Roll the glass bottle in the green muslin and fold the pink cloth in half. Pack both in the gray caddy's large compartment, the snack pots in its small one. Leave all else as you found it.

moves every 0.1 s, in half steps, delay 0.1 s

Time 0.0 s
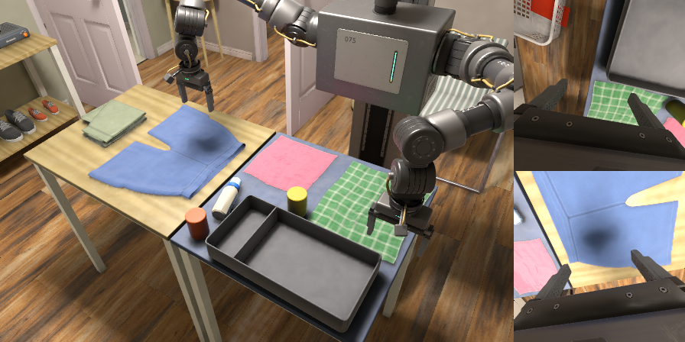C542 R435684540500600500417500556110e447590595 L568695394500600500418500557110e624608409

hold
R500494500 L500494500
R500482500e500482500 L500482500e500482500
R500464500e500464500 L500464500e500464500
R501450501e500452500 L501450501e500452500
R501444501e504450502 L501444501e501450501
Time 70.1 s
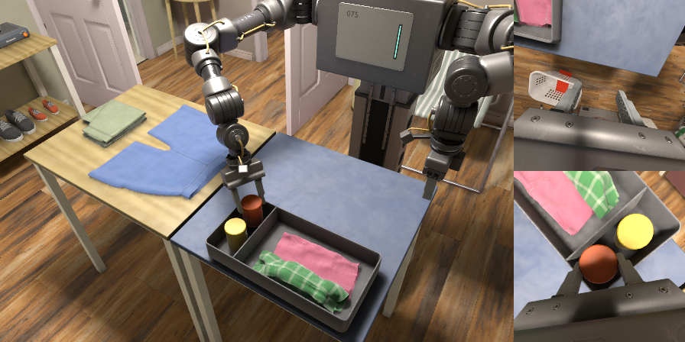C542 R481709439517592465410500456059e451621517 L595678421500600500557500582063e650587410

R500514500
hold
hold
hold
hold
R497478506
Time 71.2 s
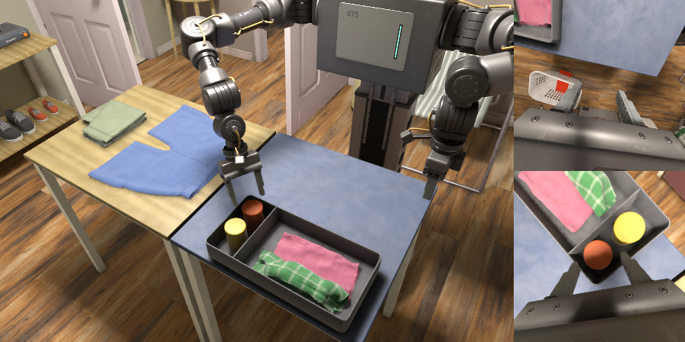C542 R479700442517592465410500456074e448615522 L595678421500600500557500582063e650587410

R456436532e480456543
R469454523
R484476512
hold
hold
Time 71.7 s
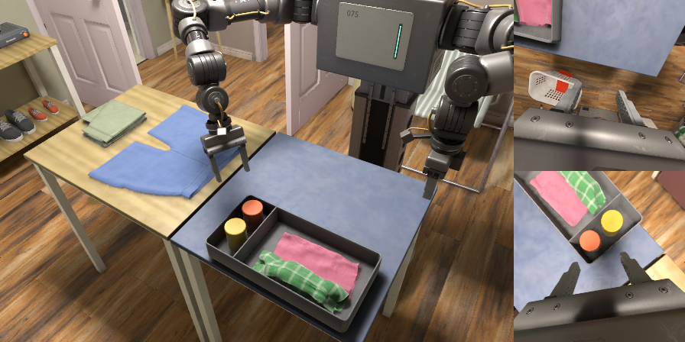C542 R470685449517592465410500456074e443605531 L595678421500600500557500582063e650587410

hold
hold
R500500500
hold
hold
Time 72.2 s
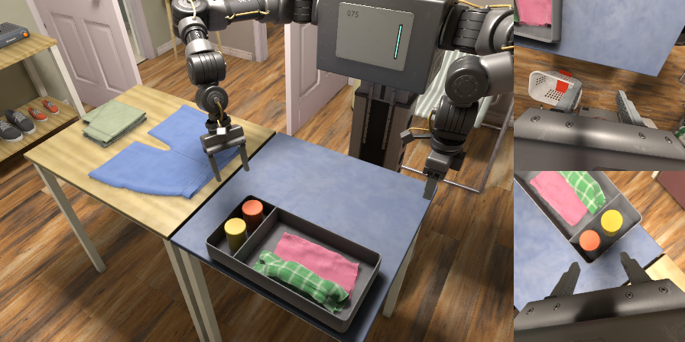C542 R470685449517592465410500456074e443605531 L595678421500600500557500582063e650587410

hold
hold
hold
hold
hold
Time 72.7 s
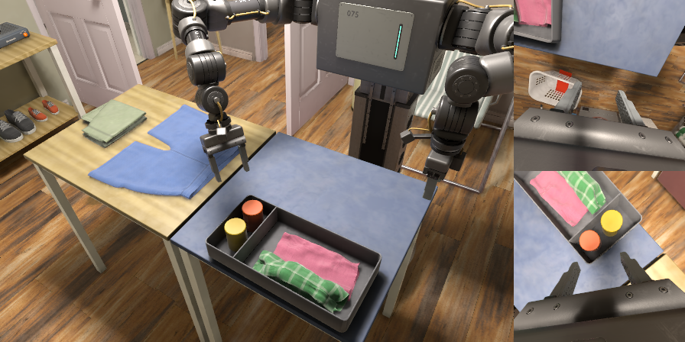C542 R470685449517592465410500456074e443605531 L595678421500600500557500582063e650587410

done
